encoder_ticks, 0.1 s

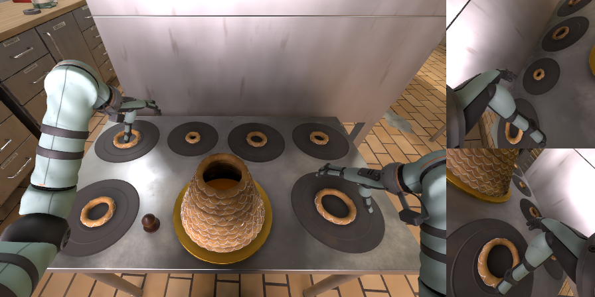R joints 25 28 21 121 101 -129 23, 465 -301 76, 3 2 -100, 77 64 3, 81, tips 11 -28 93, 18 107 92, 3 106 95. L joints 58 29 1 93 80 -120 38, 628 221 158, 1 -1 -100, -90 43 -2, 81, tips 13 26 94, 18 -104 95, 3 -106 95. Torso joints 163. Base. Head 0 33. Camera 204 -1 516, 69 0 -72, 0 -100 0
2332,2368,2286,3430,3198,576,2314,81,11,-28,93,18,107,92,3,106,95,2708,2383,2065,3110,2957,679,2478,81,13,26,94,18,-104,95,3,-106,95,163,0,0,2048,2048,2422

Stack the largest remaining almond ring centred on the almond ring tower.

2301,2287,2317,3405,3092,606,2211,81,13,-30,90,17,109,90,3,110,91,2703,2384,2081,3041,2842,767,2448,81,12,26,94,18,-103,95,3,-105,95,163,0,0,2048,2048,2422
